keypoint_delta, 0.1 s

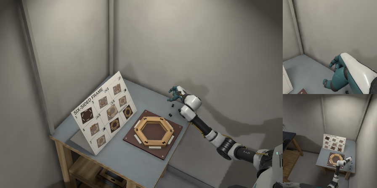R 264 1230 1251, -59 74 31, 18 -26 95, 28, tips 15 17 124, 15 77 125, 6 43 74, -10 41 66, -21 39 59. Base. Camera 1390, 5 70 71, 100 -7 0

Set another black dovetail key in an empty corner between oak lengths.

R520544531499502480508513489t500500500i500500500m500500500r500500500l500500500 B500500500
